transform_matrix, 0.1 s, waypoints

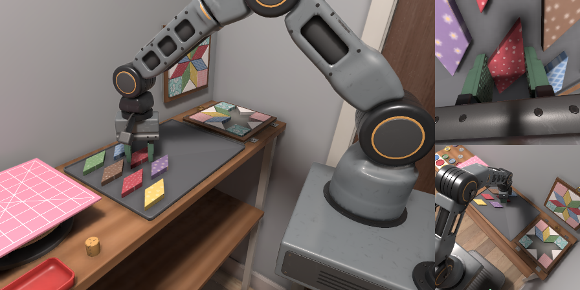R 564 66 18, -2 0 -100, 82 57 -2, 39. Camera 140 590 409, 34 -81 -47, -90 -43 7
matrix: -0.572 0.820 -0.016 0.564 0.820 0.572 -0.004 0.066 0.006 -0.016 -1.000 0.018; gripper: 0.039

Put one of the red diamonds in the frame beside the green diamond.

matrix: -0.576 0.818 -0.012 0.564 0.818 0.575 -0.007 0.066 0.001 -0.013 -1.000 0.033; gripper: 0.037
